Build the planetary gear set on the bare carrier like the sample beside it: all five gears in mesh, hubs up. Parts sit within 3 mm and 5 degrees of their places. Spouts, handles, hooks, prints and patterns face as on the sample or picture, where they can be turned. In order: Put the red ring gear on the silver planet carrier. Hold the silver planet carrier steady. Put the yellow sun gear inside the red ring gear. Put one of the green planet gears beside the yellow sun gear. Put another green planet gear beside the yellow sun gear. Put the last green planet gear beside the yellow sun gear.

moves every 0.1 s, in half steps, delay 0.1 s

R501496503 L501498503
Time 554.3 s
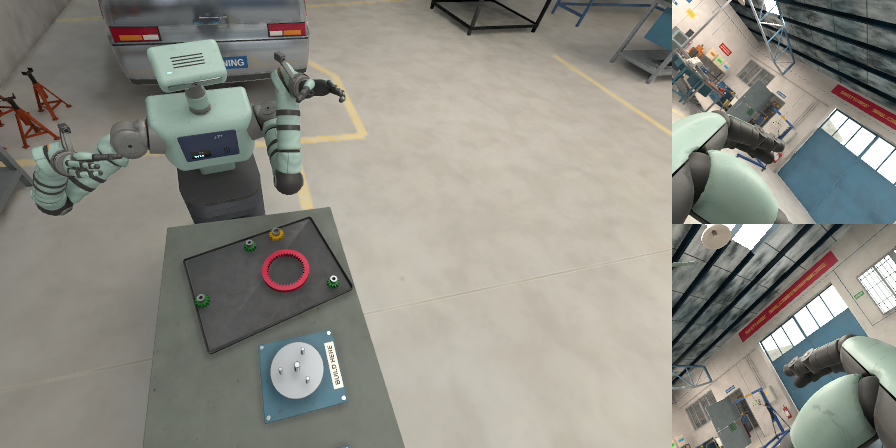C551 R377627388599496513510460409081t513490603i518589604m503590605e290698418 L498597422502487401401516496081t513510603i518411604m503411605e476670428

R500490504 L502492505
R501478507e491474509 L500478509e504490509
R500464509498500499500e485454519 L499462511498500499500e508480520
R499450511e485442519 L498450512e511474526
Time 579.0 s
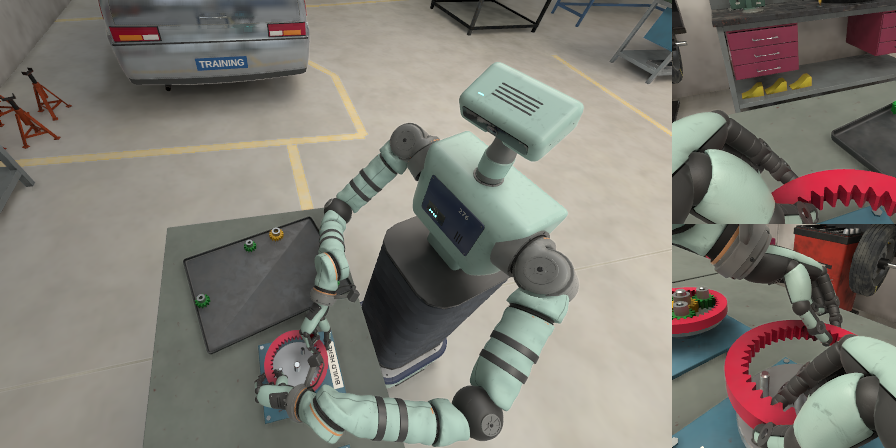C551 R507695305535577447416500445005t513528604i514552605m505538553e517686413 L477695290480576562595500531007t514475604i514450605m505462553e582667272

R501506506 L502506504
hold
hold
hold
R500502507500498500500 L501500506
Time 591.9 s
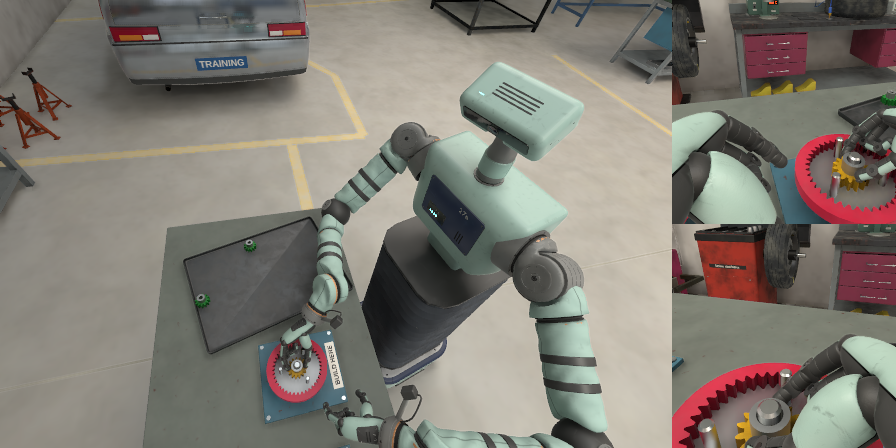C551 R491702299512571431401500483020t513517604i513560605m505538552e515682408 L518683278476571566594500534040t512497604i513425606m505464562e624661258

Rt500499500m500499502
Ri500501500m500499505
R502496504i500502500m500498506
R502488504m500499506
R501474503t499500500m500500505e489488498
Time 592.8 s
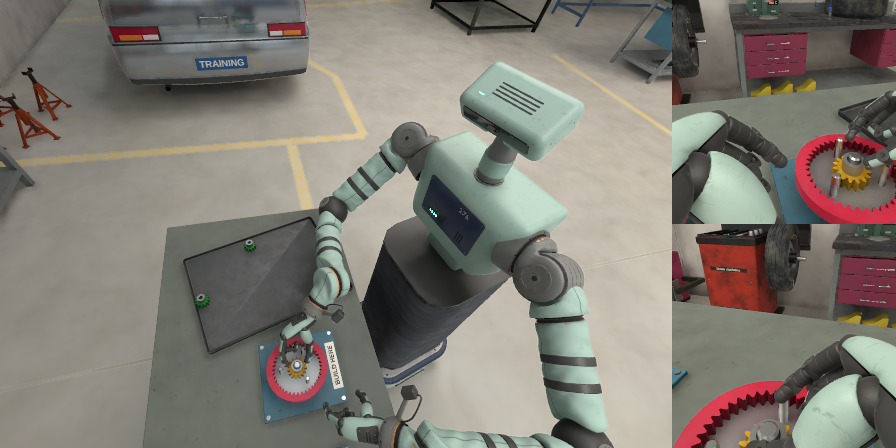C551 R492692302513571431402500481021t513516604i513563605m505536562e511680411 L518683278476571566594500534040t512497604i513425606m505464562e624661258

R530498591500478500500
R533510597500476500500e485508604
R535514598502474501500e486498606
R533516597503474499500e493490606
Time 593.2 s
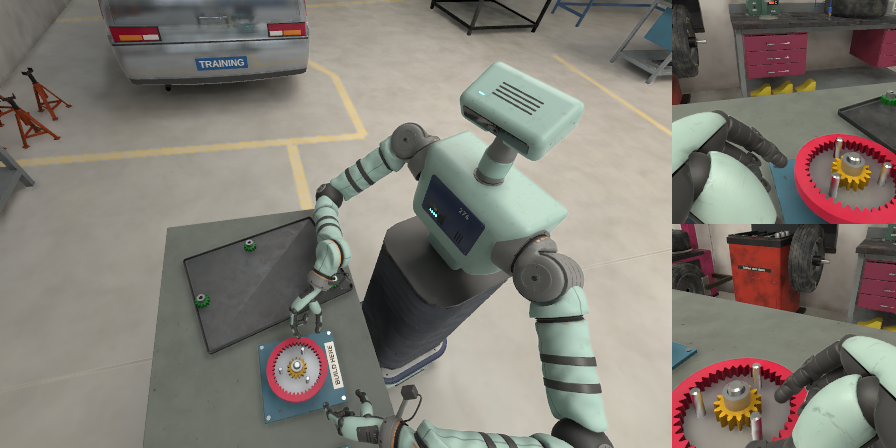C551 R499692322523572435406499465021t512516604i513563605m505536562e508682433 L518683278476571566594500534040t512497604i513425606m505464562e624661258

R534516596503474499500e498482607
R534514596503474499500
R535514598501474498500
R535514598501474498500
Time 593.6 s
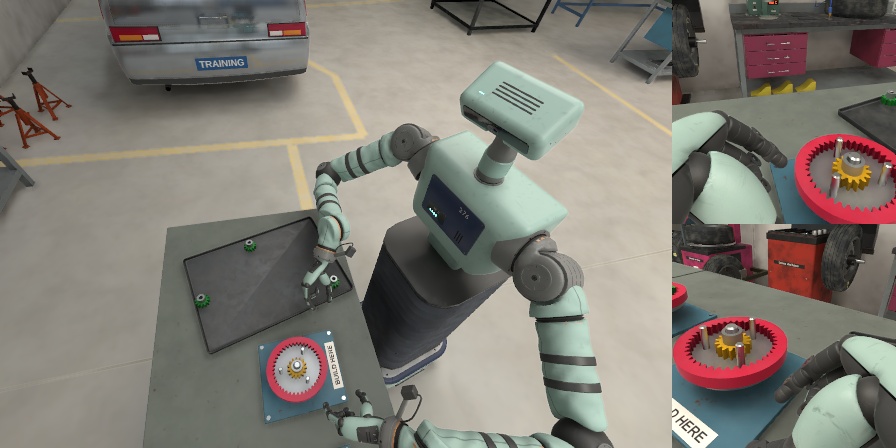C551 R507696343535573441414499448021t512516604i513563605m505536562e509678457 L518683278476571566594500534040t512497604i513425606m505464562e624661258

R533516597502476501500
R531514593502476501500
R529512582503478499500
R523510566501482498500
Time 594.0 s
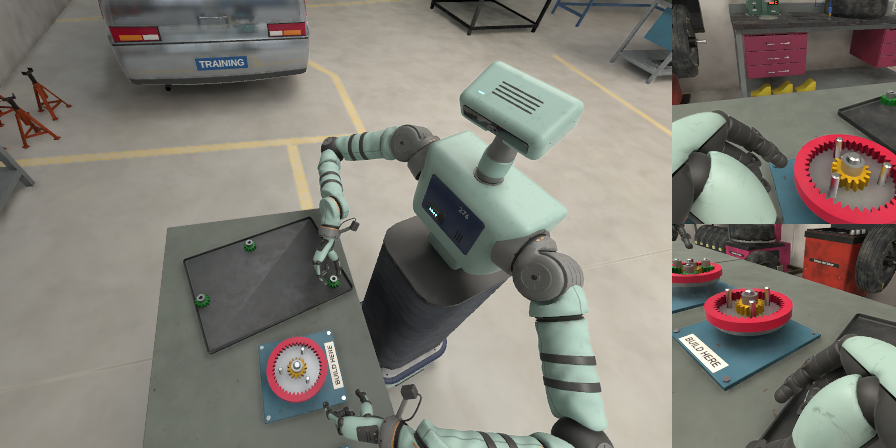C551 R513699361543574448424499435021t512516604i513563605m505536562e512669473 L518683278476571566594500534040t512497604i513425606m505464562e624661258

R517506546501488498500
R511502527500492500500
R505500513500496500500
hold
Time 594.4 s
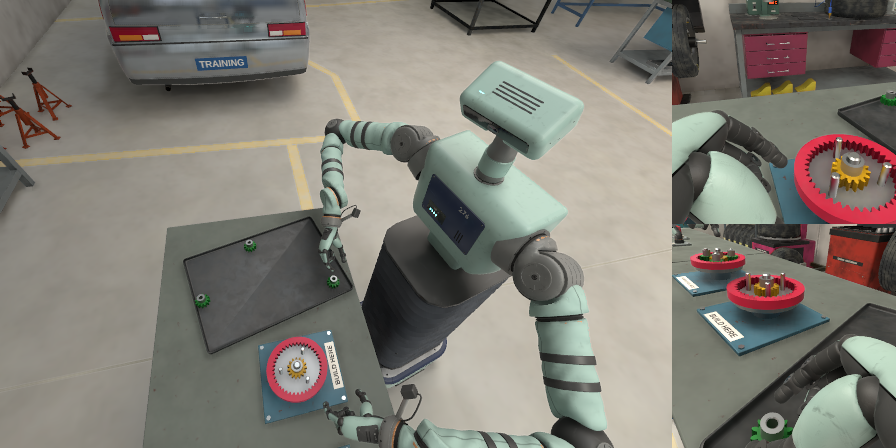C551 R517701372548574453430499428021t512516604i513563605m505536562e514660483 L518683278476571566594500534040t512497604i513425606m505464562e624661258

hold
hold
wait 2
R503498499
hold
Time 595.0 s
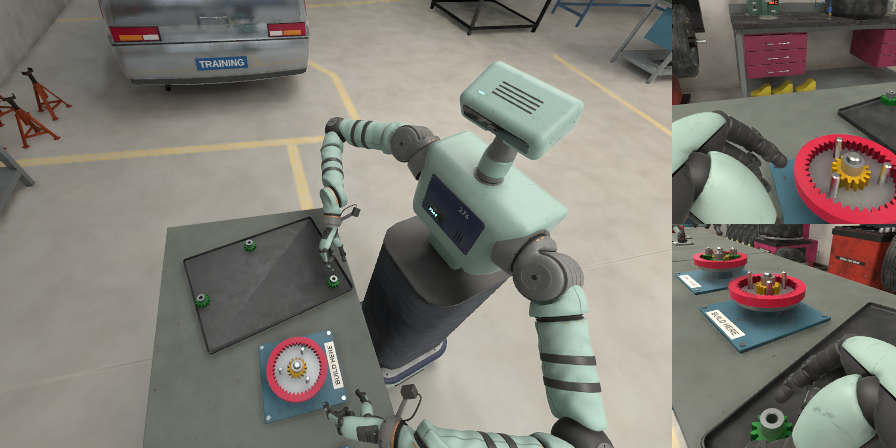C551 R517701372548574453431500428021t512516604i513563605m505536562e514659483 L518683278476571566594500534040t512497604i513425606m505464562e624661258

R503498499
hold
R502498501
hold
R498504496
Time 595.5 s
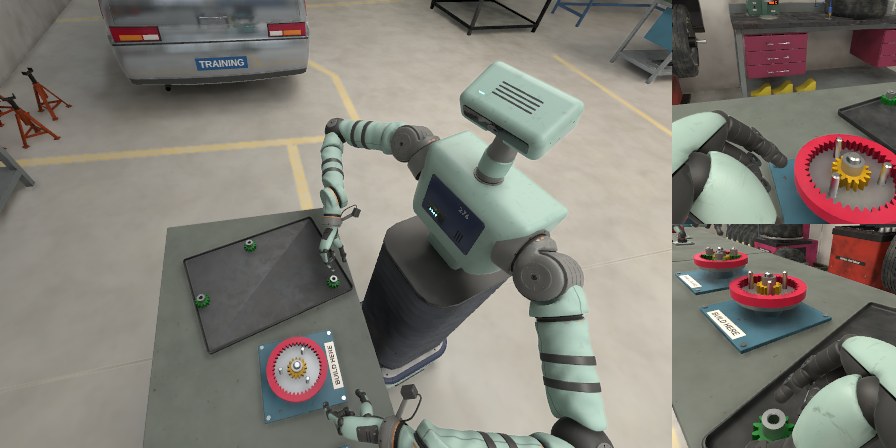C551 R518701372548574453431500428021t512516604i513563605m505536562e514660483 L518683278476571566594500534040t512497604i513425606m505464562e624661258

R495510489
R490520479
R487528469
R488532475
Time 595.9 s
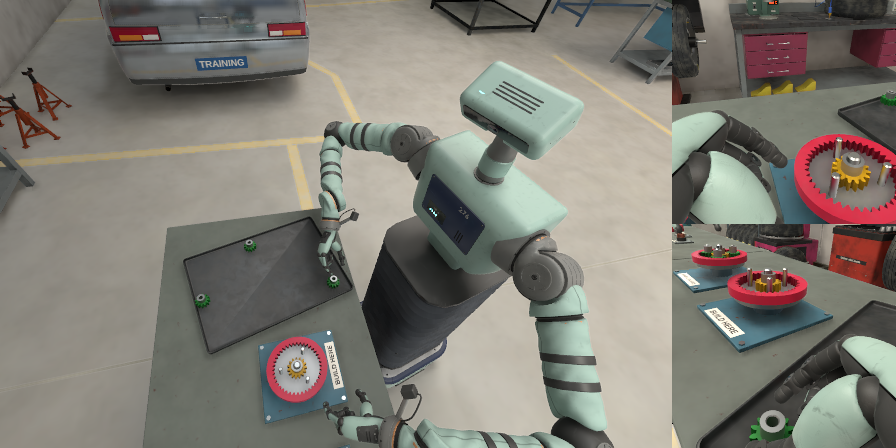C551 R516705368548574453431500428021t512516604i513563605m505536562e513665478 L518683278476571566594500534040t512497604i513425606m505464562e624661258

R493530486500500500500t500503500i499497500
R498524496t500505500i499495500
R502516501t500505500i500495500
R502508501t500505500i500494500
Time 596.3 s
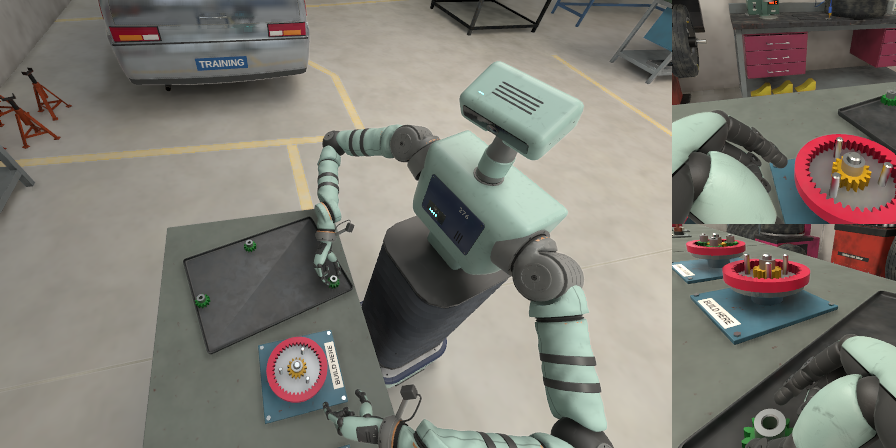C551 R514712365548574454431500428016t513519604i512559606m505536562e513669475 L518683278476571566594500534040t512497604i513425606m505464562e624661258

R502500501t500504500i500494500
Rt500504500i500494500
Rt500502500i500499500
Rt501503499i501495498
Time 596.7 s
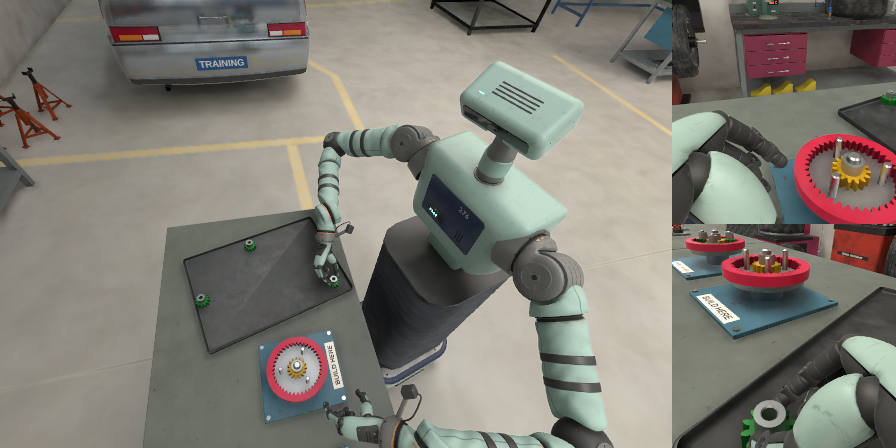C551 R514713365548574454431500428009t513523605i513554606m505536562e514669475 L518683278476571566594500534040t512497604i513425606m505464562e624661258

Rt501507498i502491497m500500498
Rt501510497i502489496m500500497
Ri501490497
R502494501t501510497m500500497
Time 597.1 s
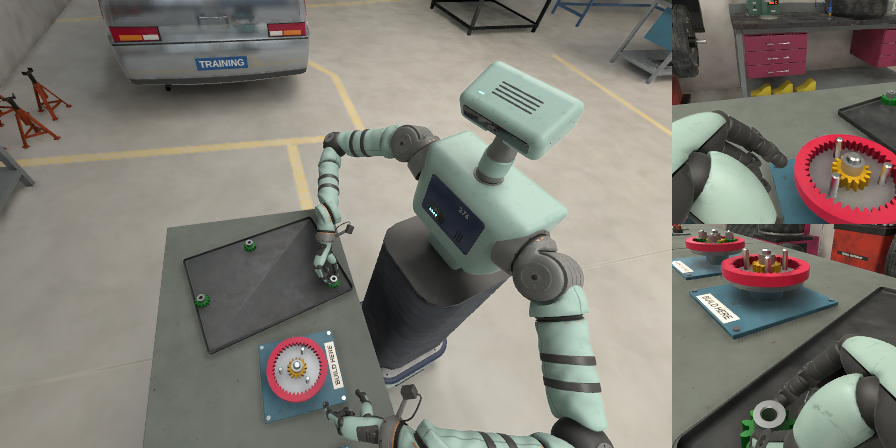C551 R514713365548574454431500428008t513524604i514552605m505537560e514669475 L518683278476571566594500534040t512497604i513425606m505464562e624661258

R502488501
R502476501m500500497
R502456501
R500438500
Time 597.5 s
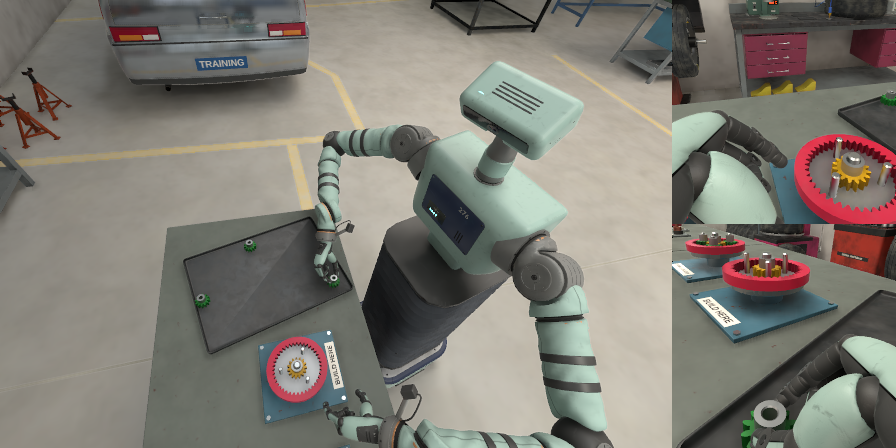C551 R514709365548574453431500428007t513524604i513552605m505537557e512666476 L518683278476571566594500534040t512497604i513425606m505464562e624661258

R500424493m500500498
R496418481
R491428456500498500500
R487444433500496500500m500501498
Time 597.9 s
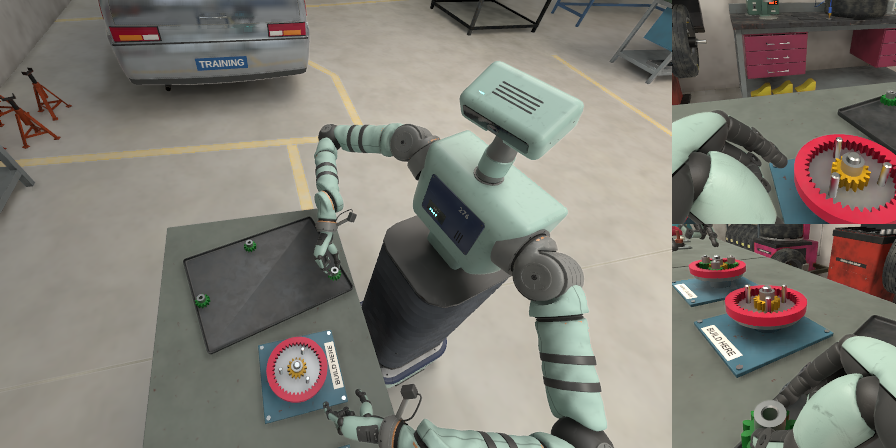C551 R513693362548575454431500428007t513524604i513552605m505537555e506660471 L518683278476571566594500534040t512497604i513425606m505464562e624661258

R484466417
R482486406498498499500
R481494403499496502500
R480496404499496502500
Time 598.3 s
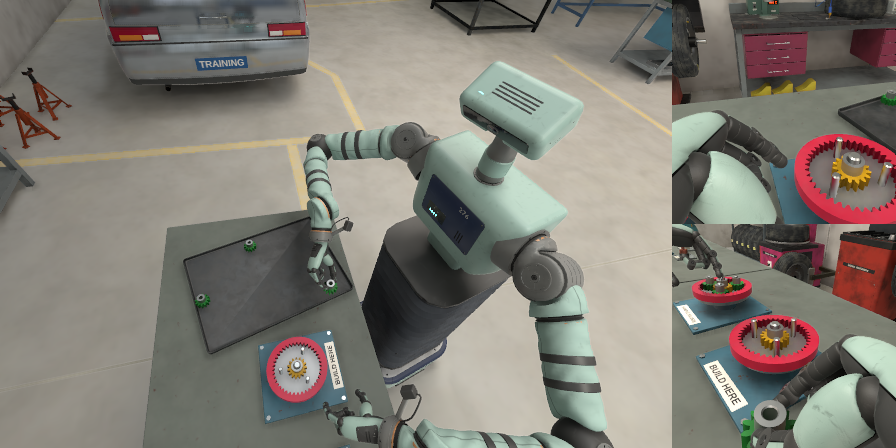C551 R509688342550574455433500426008t513525604i513552605m505538553e498662451 L518683278476571566594500534040t512497604i513425606m505464562e624661258

R480496404
R481498403500498500500
R478498403
R478498403499498502500
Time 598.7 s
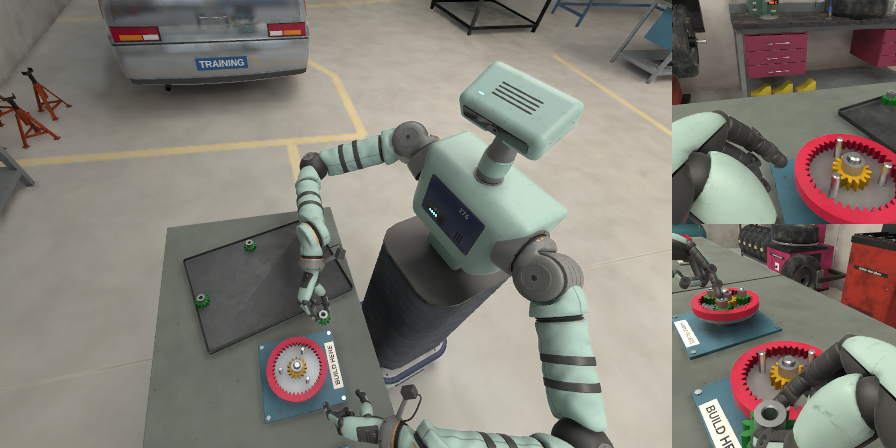C551 R505687320552574457435501424008t513525604i513552605m505538553e496662428 L518683278476571566594500534040t512497604i513425606m505464562e624661258

R478498403
R480498409499498502500
R482500423
R485504439499500502500
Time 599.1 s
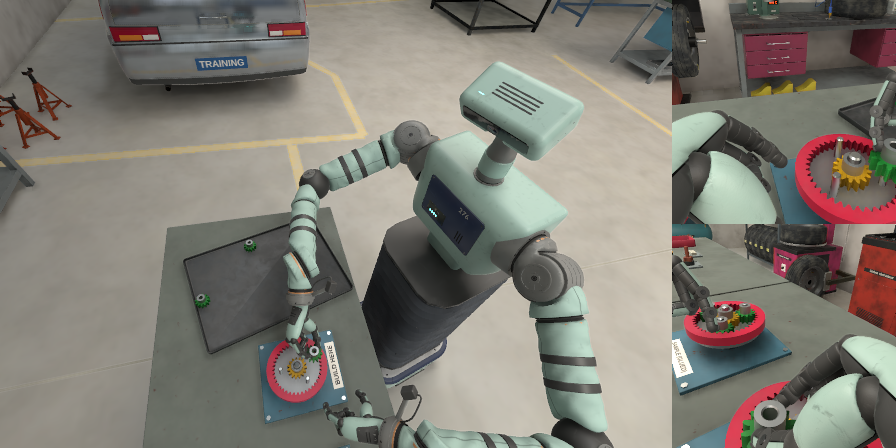C551 R500687299552574459437501422008t513525604i513552605m505538553e499659408 L518683278476571566594500534040t512497604i513425606m505464562e624661258

R490510464
R496514488
R498510499
hold
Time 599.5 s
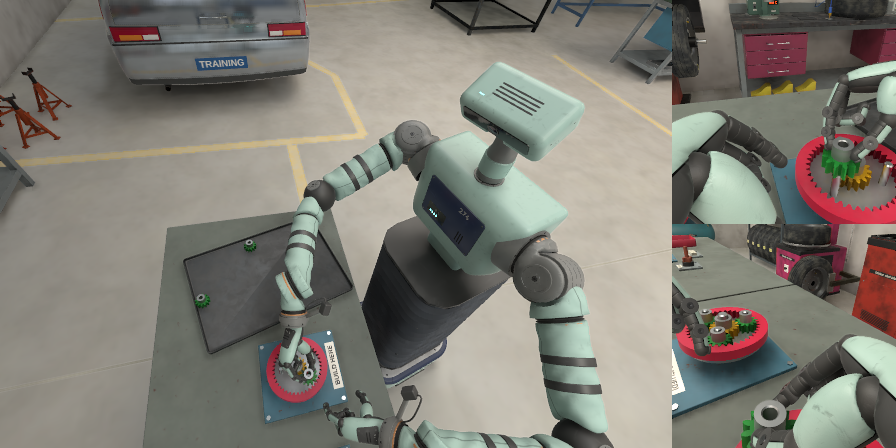C551 R498690292552575458437500422008t513525604i513552605m505538553e502659402 L518683278476571566594500534040t512497604i513425606m505464562e624661258

hold
hold
hold
R501496506
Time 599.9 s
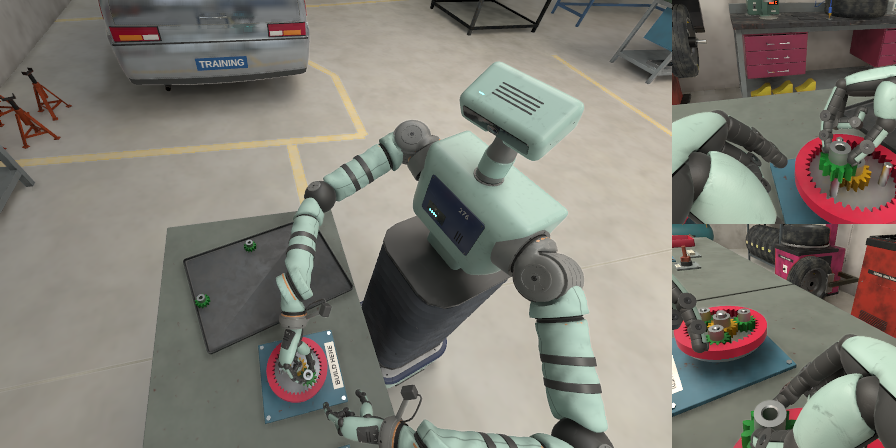C551 R498690291552575458437500422008t513525604i513552605m505538553e502659402 L518683278476571566594500534040t512497604i513425606m505464562e624661258

hold
R501494506
hold
hold
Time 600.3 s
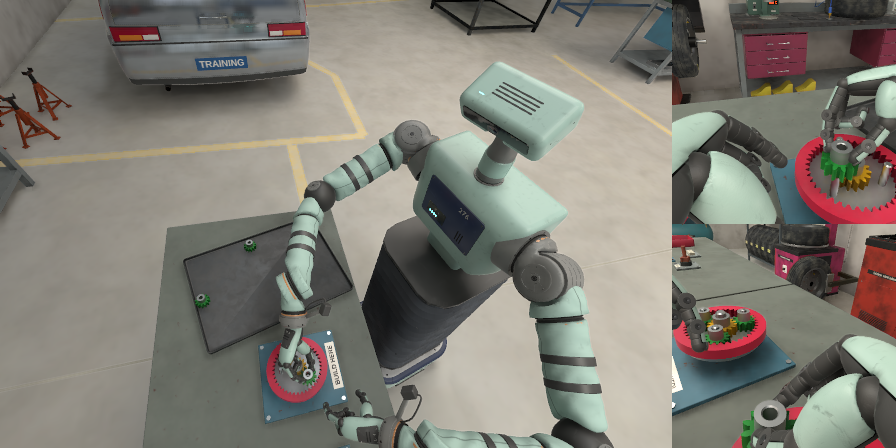C551 R498690292552575458437500422008t513525604i513552605m505538553e502659402 L518683278476571566594500534040t512497604i513425606m505464562e624661258

hold
R501506503497500501500
R501516503
R502522504497500501500
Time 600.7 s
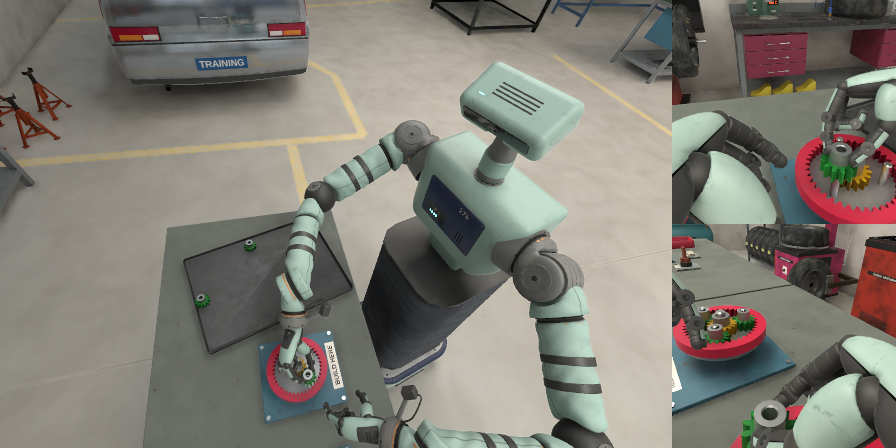C551 R498692292552574457437499422008t513525604i513552605m505538553e502661402 L518683278476571566594500534040t512497604i513425606m505464562e624661258

R502526504
R501528503
R501524503
R502520504
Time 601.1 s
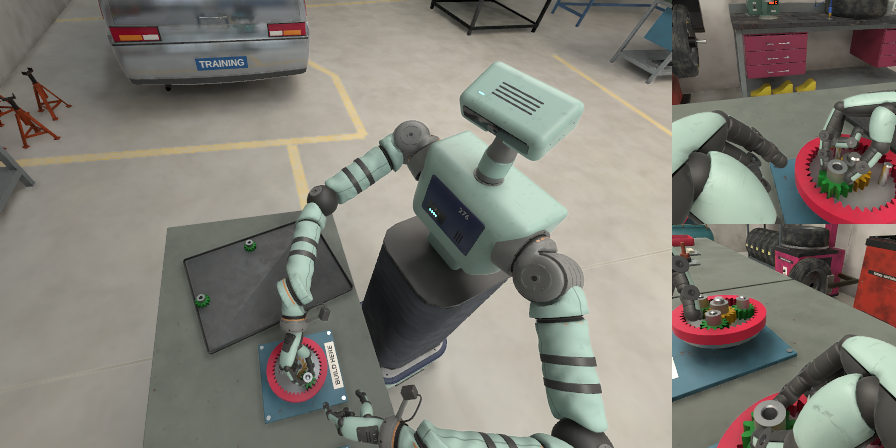C551 R498699292552574457437499422008t513524604i513552605m505538553e504664402 L518683278476571566594500534040t512497604i513425606m505464562e624661258

R502514504t500507498i501493498
R501508503t500502499i500497499
Rt500499500i500501500
Rt500499500
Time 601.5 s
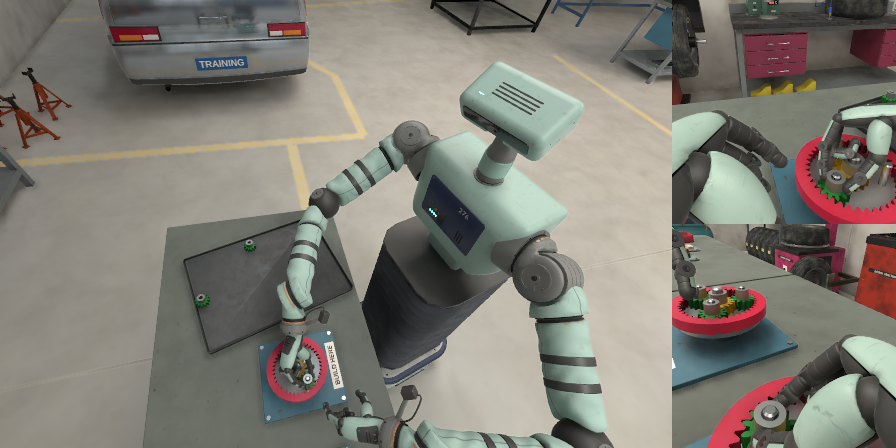C551 R498702292552574457437499422009t513523604i513552605m505538553e505665402 L518683278476571566594500534040t512497604i513425606m505464562e624661258

Rt500498500i500502500
Rt500498500i500502500
Rt500497500i500503500
Ri500504500m500499503
Ri500504500m500499506
Rm500499506
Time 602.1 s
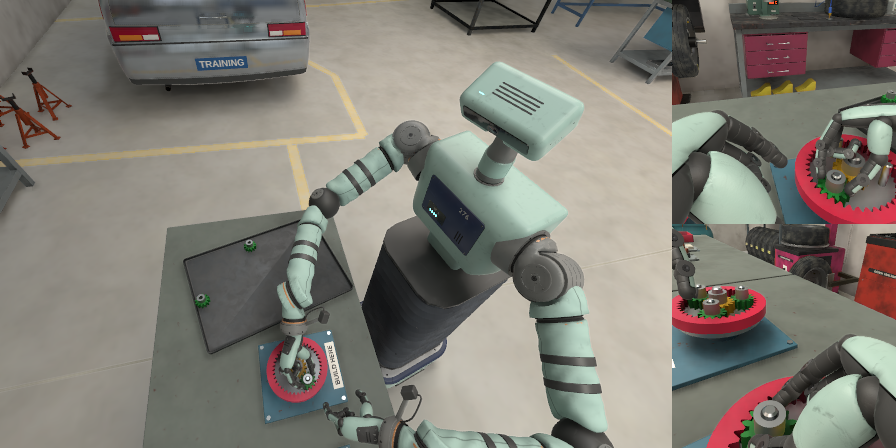C551 R498702292552574457437499422015t512520604i513558605m505537556e505665401 L518683278476571566594500534040t512497604i513425606m505464562e624661258

Rm500500505
Rm500500503
R502486504
R502472504t500497501i500503500m500500502
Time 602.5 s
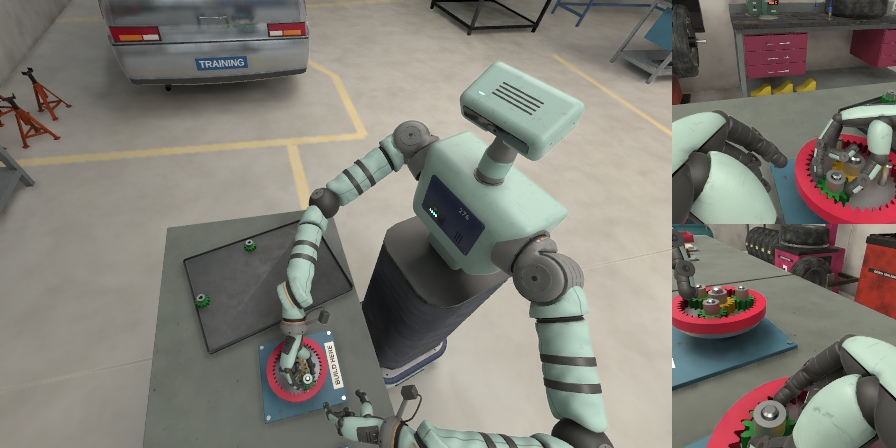C551 R498701292552574457437499422016t512519604i513560605m505536561e505665402 L518683278476571566594500534040t512497604i513425606m505464562e624661258

R498454506
R489440512500504500500
R465456534498518499500
R440482553497530498500
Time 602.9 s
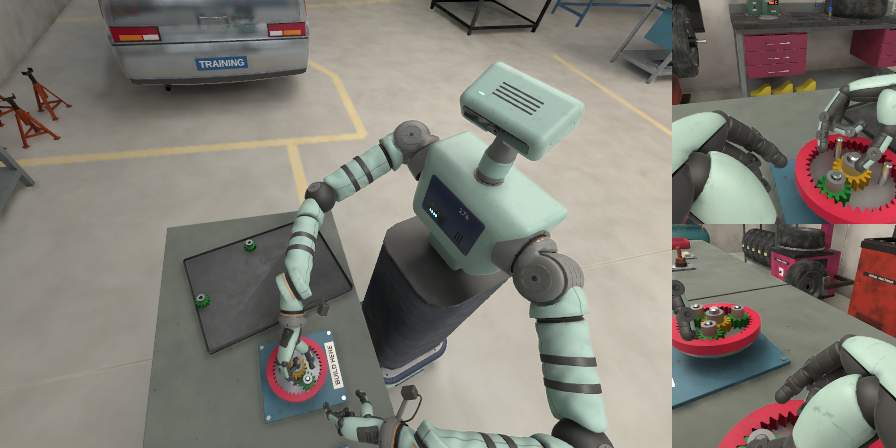C551 R494691295549574453432498427020t512517605i513562605m505536562e501661406 L518683278476571566594500534040t512497604i513425606m505464562e624661258

R427498564497534498500
R424508567497536498500
R425512565497536498500e493514553
R425512565496536499500
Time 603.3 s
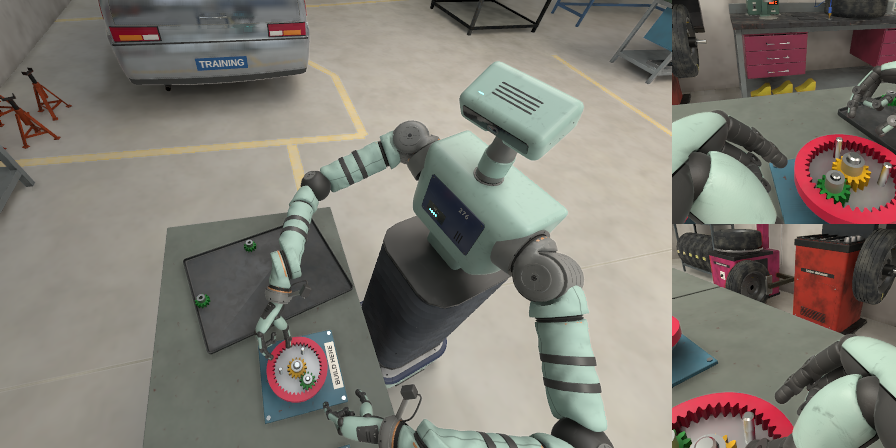C551 R476693309536572440415498448020t512516605i513562605m505536562e498664420 L518683278476571566594500534040t512497604i513425606m505464562e624661258

R425512565497536501500
R426512563498536499500
R426512563497536498500
R427512564497536498500
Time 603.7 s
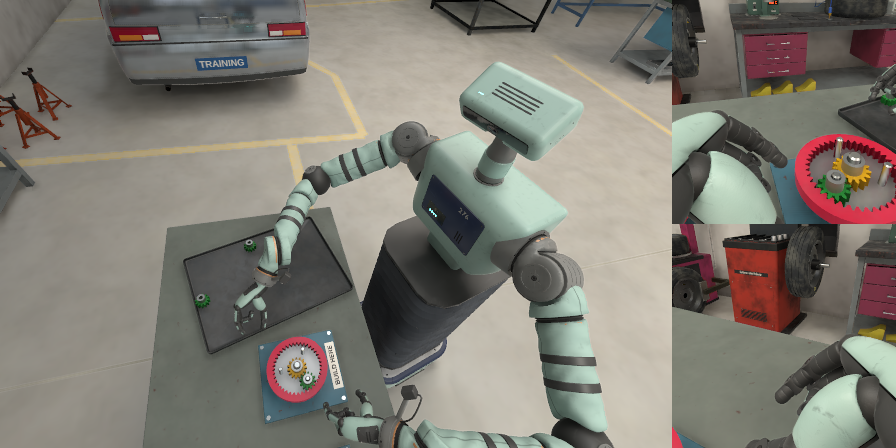C551 R459696322518570431404498473020t512516605i513562605m505536562e499669429 L518683278476571566594500534040t512497604i513425606m505464562e624661258

R425512565498538499500
R426512563497538501500
R427512562497536501500e505510511
R428512560498536499500e504504505
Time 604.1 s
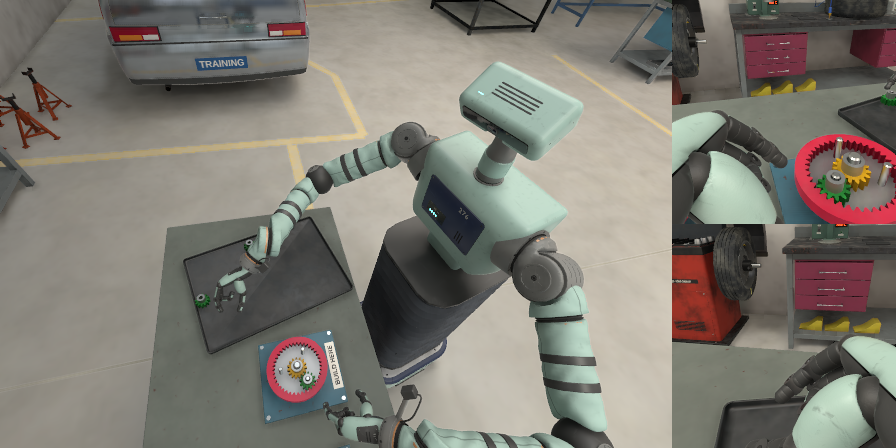C551 R441699336499568427400499501020t512516605i513562605m505536562e501672434 L518683278476571566594500534040t512497604i513425606m505464562e624661258

R435508553498532499500
R448506545497526501500
R464506531497518501500
R479502520500512500500
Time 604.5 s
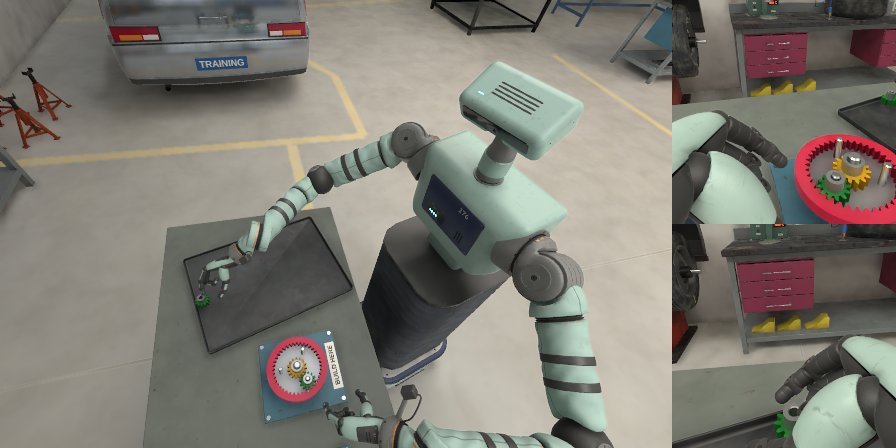C551 R429701346485567427402500520020t512516605i513562605m505536562e502673434 L518683278476571566594500534040t512497604i513425606m505464562e624661258

R492498509
hold
hold
hold
hold
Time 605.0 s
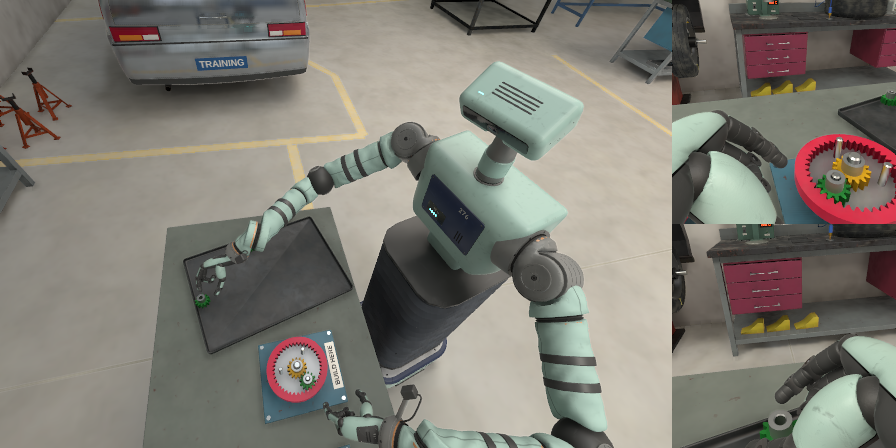C551 R427701346483567428403500523020t512516605i513562605m505536562e502673433 L518683278476571566594500534040t512497604i513425606m505464562e624661258

R496502502
R488510504
R477520502
R468528500500502500500
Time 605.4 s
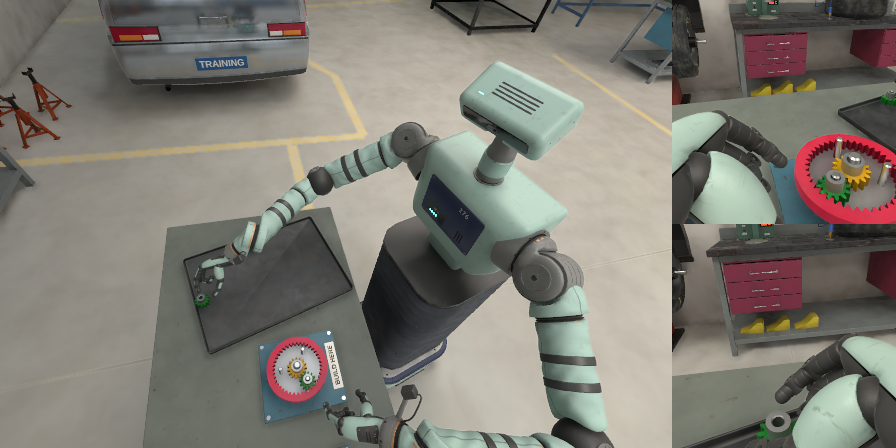C551 R424704347483567428403500523020t512516605i513562605m505536562e501672431 L518683278476571566594500534040t512497604i513425606m505464562e624661258

R473530501
R483530503t501504500i500498500
R494522501t501507500i500496500
R501514503i500496500
